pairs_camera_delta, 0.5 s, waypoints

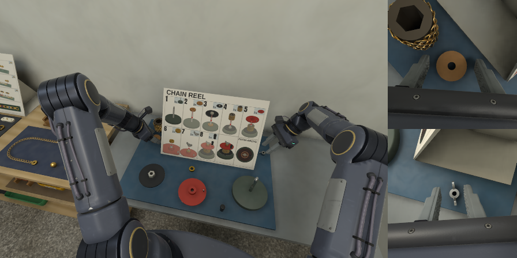R 323 81 809, -49 63 60, -14 -74 66, 34. L -188 37 894, 42 37 83, 55 62 -56, 68. Base. Camera 728, 0 -66 -75

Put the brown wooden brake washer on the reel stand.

R: position x=+0 y=+0 z=+0 | L: position x=+0 y=+4 z=+4 rotation rx=+0.0 ry=-0.4 rz=+0.3 grip=-40 | base forward=+0 left=+0 turn_left=+0.0
